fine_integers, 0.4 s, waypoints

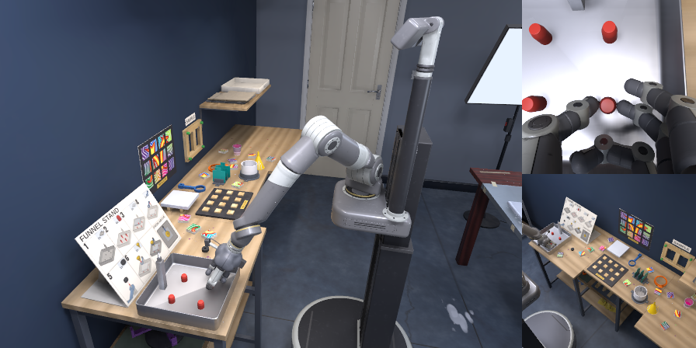R 564 390 29, 46 7 -88, 0 -100 -8, 24, tips 0 -26 176, 30 29 178, 0 21 175, -30 -25 119. Base. Camera 150 1334 951, 22 -88 -43, -97 -25 1
56423,39031,2896,-29759,334,-7307,2387,0,-2639,17635,3034,2856,17803,0,2078,17507,-3034,-2528,11884,0,0,0

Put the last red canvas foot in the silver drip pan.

56429,39020,2888,-29761,334,-7309,4280,0,-3412,17592,3034,2887,17858,0,3092,17728,-3034,-2530,11962,0,0,0
